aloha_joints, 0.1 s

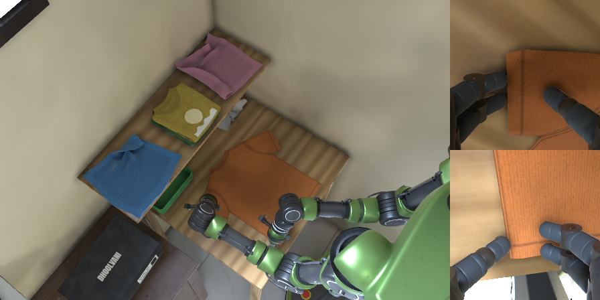R joints -53 11 90 28 -81 127, 340 190 819, 3 -9 -100, 29 -95 10, 27, tips 0 -22 145, 12 22 146, -12 22 146. L joints 22 13 87 39 -83 115, 564 331 818, 1 -5 -100, 71 -71 4, 34, tips 0 26 145, 12 -25 146, -12 -25 147. Torso joints 633. Base. Camera 60 567 2493, 37 -24 -90, -61 -79 -4
[0.378, 0.219, 1.522, 0.684, -1.446, 2.004, 0.27, 0.000, 0.026, 0.145, 0.012, -0.025, 0.146, -0.012, -0.025, 0.147, -0.925, 0.200, 1.575, 0.483, -1.412, 2.210, 0.21, 0.000, -0.022, 0.145, 0.012, 0.022, 0.146, -0.012, 0.022, 0.146, 0.633, 0.000, 0.000, 0.000]

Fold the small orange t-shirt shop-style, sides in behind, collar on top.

[0.371, 0.225, 1.512, 0.685, -1.440, 2.007, 0.20, 0.000, 0.022, 0.145, 0.012, -0.021, 0.146, -0.012, -0.020, 0.147, -0.920, 0.196, 1.577, 0.481, -1.417, 2.207, 0.15, 0.000, -0.019, 0.145, 0.012, 0.017, 0.146, -0.012, 0.017, 0.146, 0.633, 0.000, 0.000, 0.000]
